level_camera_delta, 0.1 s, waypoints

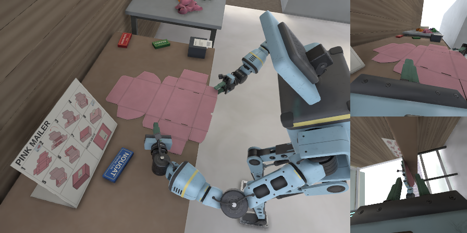R 291 979 1022, -77 0 -64, 0 100 -1, 36. L -31 905 700, -14 8 99, 98 18 13, 0. Base. Camera 1762, 5 77 64, 100 -6 0

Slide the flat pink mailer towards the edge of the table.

R499501499500500500464 L500500500500500500501 B500501500
